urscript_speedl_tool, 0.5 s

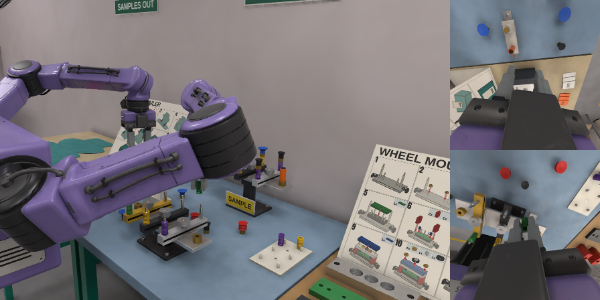R -52 319 818, 0 100 0, 98 0 -20, 14. L -255 305 1058, 0 100 0, -87 0 -50, 38. Base. Camera 477, 1 27 96, 100 -4 0

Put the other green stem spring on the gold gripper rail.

speedl(in_tool([0.067, -0.167, 0.002, 0.00, 0.00, 0.00]), a=5) # right
rq_move(254) # right
speedl(in_tool([0.000, 0.000, 0.000, 0.00, 0.00, 0.00]), a=5) # left
rq_move(152) # left
set_base([0.000, 0.000, 0.000])
